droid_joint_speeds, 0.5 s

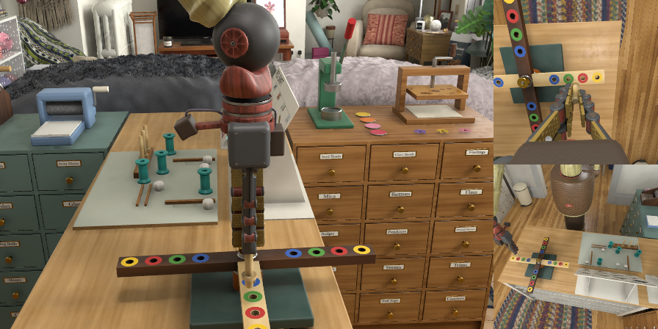R joints 23 47 27 63 1 43 -25, 682 -275 195, 0 1 -100, 2 -100 -1, 9. Torso joints 429. Base. Camera 659 -956 574, 3 93 -37, 100 -4 -1

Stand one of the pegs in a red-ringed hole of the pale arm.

[0.03, 0.10, -0.02, -0.09, -0.02, 0.01, -0.01, 1.00, 0.000, 0.000, 0.000, 0.000]
